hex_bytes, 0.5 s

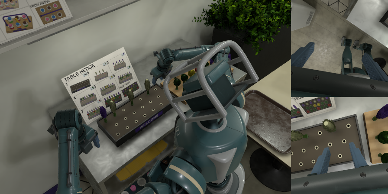R 13 850 971, -22 94 27, 77 0 64, 44. L -256 713 423, -1 100 0, 53 0 85, 110. Base. Camera 1897, -5 71 70, 100 6 0

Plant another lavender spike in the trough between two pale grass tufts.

6C7DFF7CD7ED7F5810995800800800800800800000800800800
